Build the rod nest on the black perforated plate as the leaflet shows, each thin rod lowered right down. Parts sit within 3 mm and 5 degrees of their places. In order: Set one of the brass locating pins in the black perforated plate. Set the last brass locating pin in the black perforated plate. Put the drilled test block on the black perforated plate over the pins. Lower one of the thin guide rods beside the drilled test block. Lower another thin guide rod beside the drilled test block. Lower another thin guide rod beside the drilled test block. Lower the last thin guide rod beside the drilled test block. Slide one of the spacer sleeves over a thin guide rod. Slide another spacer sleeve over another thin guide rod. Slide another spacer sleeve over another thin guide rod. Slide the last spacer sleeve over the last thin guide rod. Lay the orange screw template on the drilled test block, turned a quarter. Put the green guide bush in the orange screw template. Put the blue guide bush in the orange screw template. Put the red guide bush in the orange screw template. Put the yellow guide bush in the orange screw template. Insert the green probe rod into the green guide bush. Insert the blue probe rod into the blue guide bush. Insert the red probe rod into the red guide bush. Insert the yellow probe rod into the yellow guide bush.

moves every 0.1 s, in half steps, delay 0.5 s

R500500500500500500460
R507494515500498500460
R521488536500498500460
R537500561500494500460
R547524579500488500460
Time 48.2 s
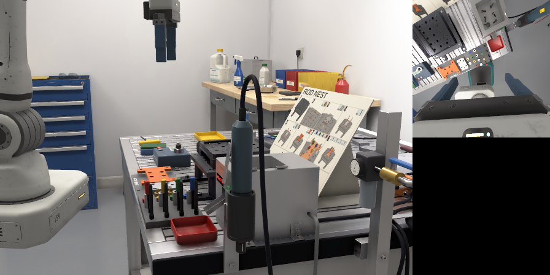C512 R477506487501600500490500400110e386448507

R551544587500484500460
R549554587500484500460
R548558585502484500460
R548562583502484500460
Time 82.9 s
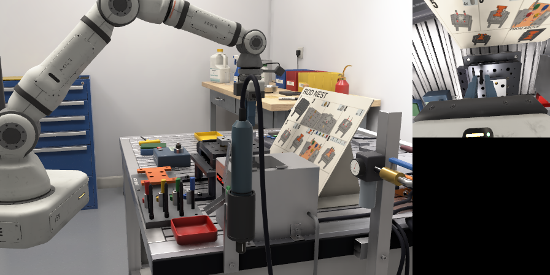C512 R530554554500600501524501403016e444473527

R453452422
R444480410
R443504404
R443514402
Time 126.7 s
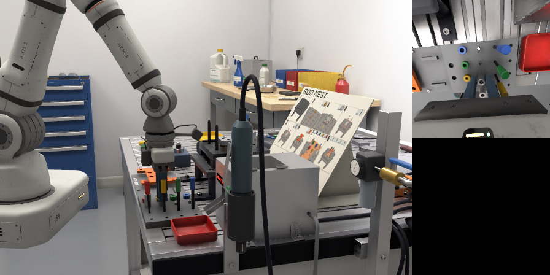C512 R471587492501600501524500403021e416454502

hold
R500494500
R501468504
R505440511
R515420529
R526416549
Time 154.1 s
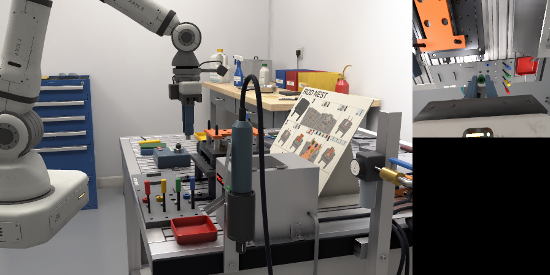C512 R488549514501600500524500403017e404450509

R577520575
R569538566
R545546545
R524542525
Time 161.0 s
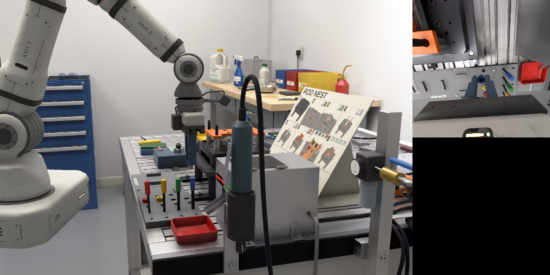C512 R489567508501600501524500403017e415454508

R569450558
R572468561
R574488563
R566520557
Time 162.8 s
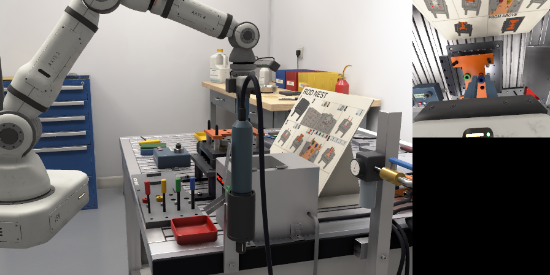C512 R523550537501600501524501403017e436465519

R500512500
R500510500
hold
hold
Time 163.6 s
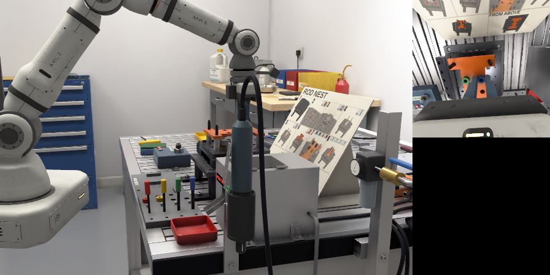C512 R524555537501600501524501403017e437466519

hold
R496482499
R491456496
R474440485
R450438469
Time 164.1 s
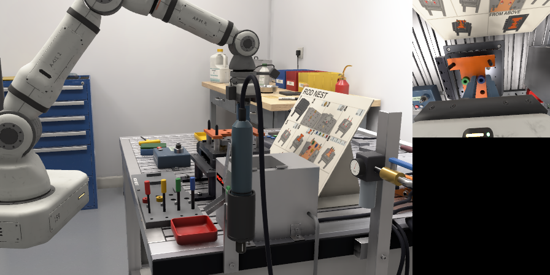C512 R524555537501600501524501403021e437466519

R430456455
R418482449
R414508448
R414522448
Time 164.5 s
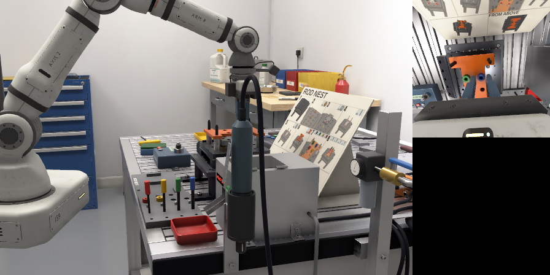C512 R523551537501600501524501403024e435465519

R417532449
R419540451
R423548452
R424552454
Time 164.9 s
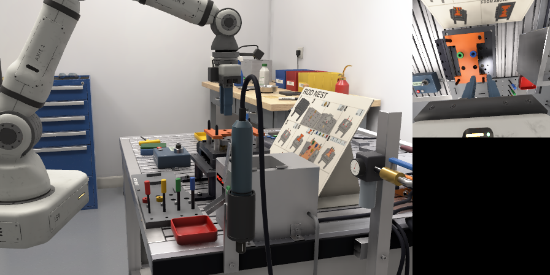C512 R509542529501600501524501403024e421456514

R426558455
R430562457
R433566458
R438572461
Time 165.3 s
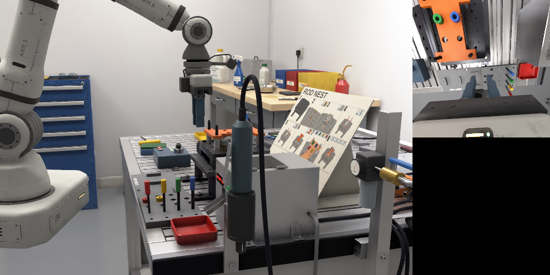C512 R491549518501600501524501403024e407451510

R445576466
R454582472
R466574479
R481558488
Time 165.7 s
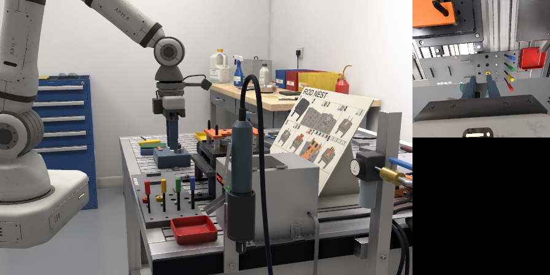C512 R475562508501600501524501403024e399449508

R493536496
R498516499
hold
hold
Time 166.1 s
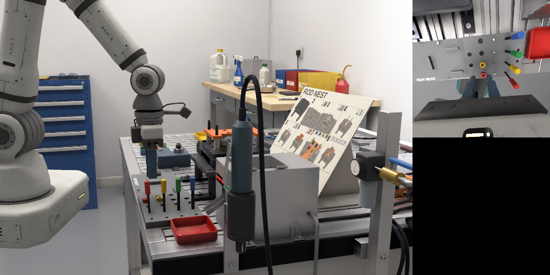C512 R463578500501600501524501403024e401450506

hold
R500506502
R500514500
R500516500
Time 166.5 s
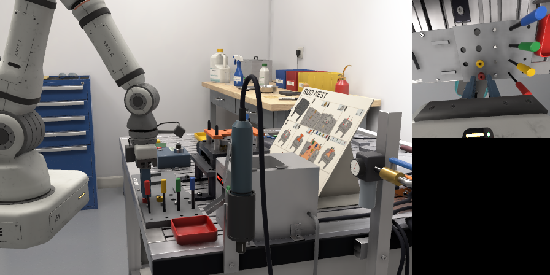C512 R461587499501600501524500403024e408451505

R500514500
R500510500
R500506500
hold
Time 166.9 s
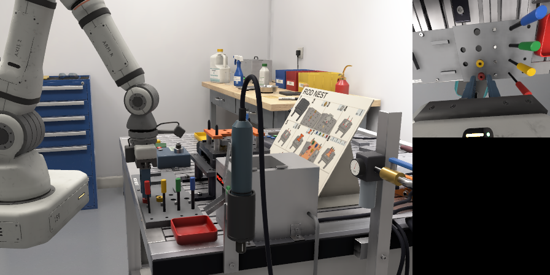C512 R461587499501600500524500403024e408452505

R500502500
R500500500500500500476
R500500500
hold
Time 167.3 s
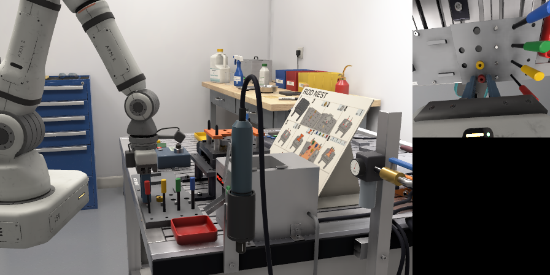C512 R461590499501600500524500403024e412453504

hold
hold
hold
R500494500
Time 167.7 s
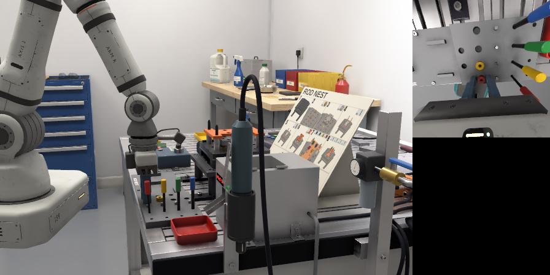C512 R461591499501600500524500403024e412453504

R500470500
R503440503
R513416511
R525404521
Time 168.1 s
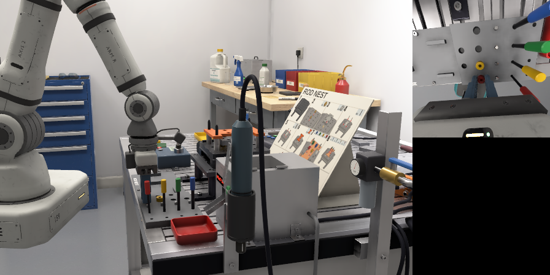C512 R461591499501600500524500403017e412453504

R539406534
R547414545
R557424551
R564432555
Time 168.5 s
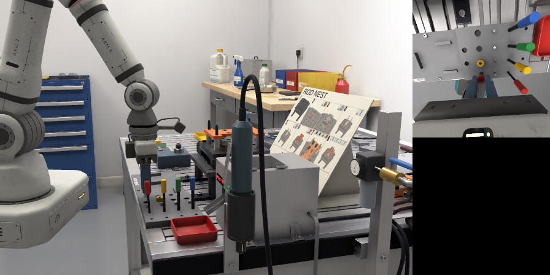C512 R461582499501600501524500403017e406451505

R569442560
R572450563
R575458567
R577464568
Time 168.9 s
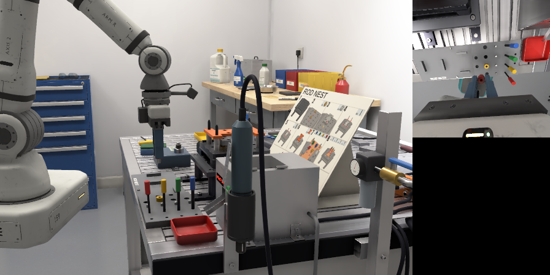C512 R468565506501600500524500403017e395449508

R580472570
R580480570
R577494568
R572508563
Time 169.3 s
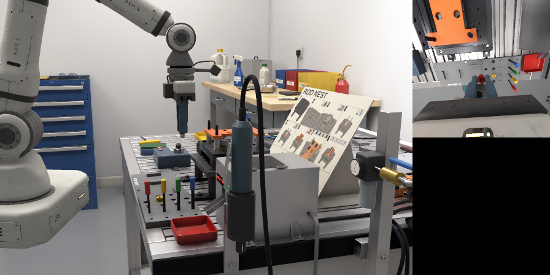C512 R485550520501600500524500403017e401450510

R552524546
R529530526
R510520510
hold
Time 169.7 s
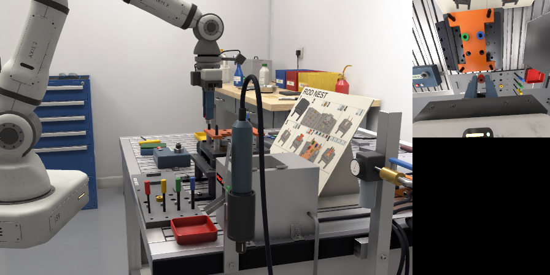C512 R502545535500600501524500403017e415454515

R500500500
hold
hold
R498504499
